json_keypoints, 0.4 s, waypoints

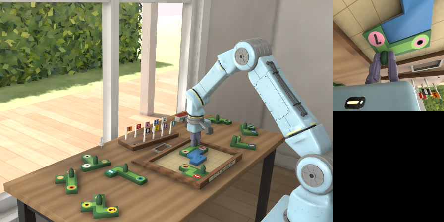R 579 -140 822, 0 0 -100, 17 99 0, 16. Base. Camera -131 1047 1407, 56 -77 -31, -80 -60 5
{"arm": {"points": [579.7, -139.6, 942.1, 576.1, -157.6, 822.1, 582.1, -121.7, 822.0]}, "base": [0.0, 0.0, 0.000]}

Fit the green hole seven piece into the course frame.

{"arm": {"points": [579.5, -139.5, 940.3, 575.2, -162.5, 820.3, 582.8, -116.6, 820.2]}, "base": [-0.1, 0.0, 0.000]}
